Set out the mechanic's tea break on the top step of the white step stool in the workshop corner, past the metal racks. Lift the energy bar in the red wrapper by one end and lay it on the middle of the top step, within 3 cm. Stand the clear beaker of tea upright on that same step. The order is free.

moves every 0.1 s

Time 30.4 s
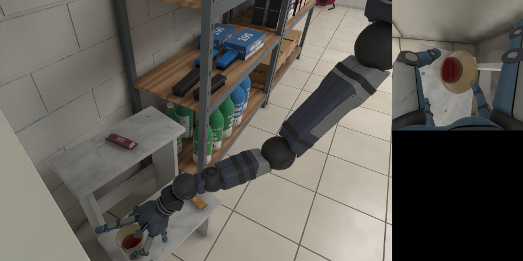C541 R455687342436574481472500596087t500448647i613500630m500551646r385500629e558627372

Rt500505500m500495500
Rt500505500m500495500
Rt500505500m500495500
Rt500505500m500495500
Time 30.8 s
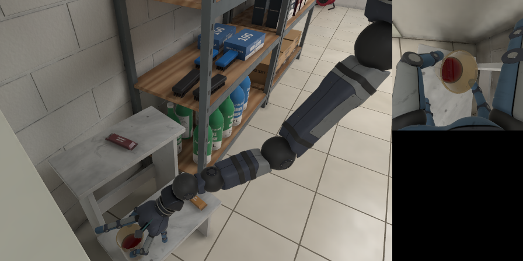C541 R455687342436574481472500596075t500454647i613500630m500545646r385500629e558627372

Rt500505500m500495500
Rt500501500m500499500
Rt500505499i500500499m500493499r502500502
Rt500509498i497500503m500486497r506500505
Rt500512497i494500505m500483496
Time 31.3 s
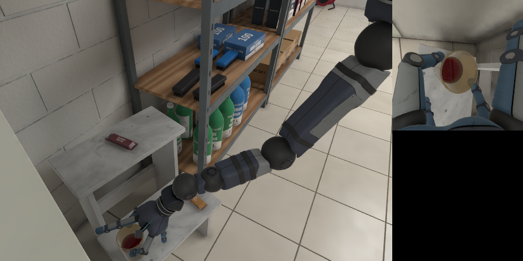C541 R455687342436574481472500596072t500455647i610500633m500543646r388500632e558628372

Ri493500505r506500505
R500499500t500513497i493500505m500483496r506500505
R498494500i493500505r506500505
R496488500i493500504r507500505
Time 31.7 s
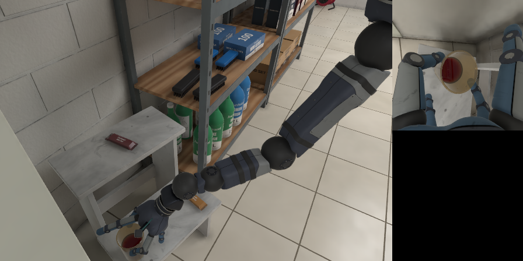C541 R454686342436575481472500596071t500456646i603500639m499543646r395500637e558627372

R493477500i493500504r507500504
R491467500
R490458501i495500503m502483496r505500503
R489452501500501500500i495500503r507500504
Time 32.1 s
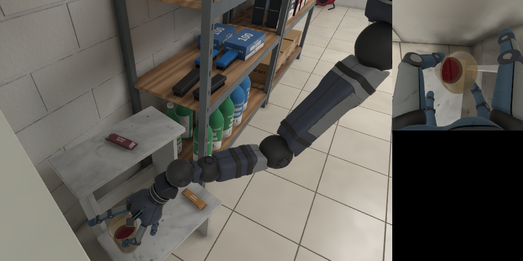C541 R451671342436574481472500596071t500456646i596500643m500543646r402500641e556626372

R490449501
R490448500
R491448502500501500500
R492447502
